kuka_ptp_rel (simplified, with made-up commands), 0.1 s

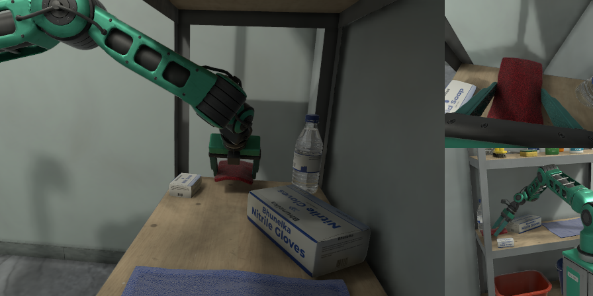R joints 91 68 -7 57 -61 30 -41, 457 -849 53, 66 -11 -74, -16 -99 0, 103. Camera -381 -747 347, 97 -7 -25, -6 -100 4

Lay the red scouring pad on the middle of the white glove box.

PTP_REL {A1 -0.37, A2 -1.03, A3 -0.69, A4 2.18, A5 0.85, A6 -1.58, A7 -0.11}
GRIP(103.0)
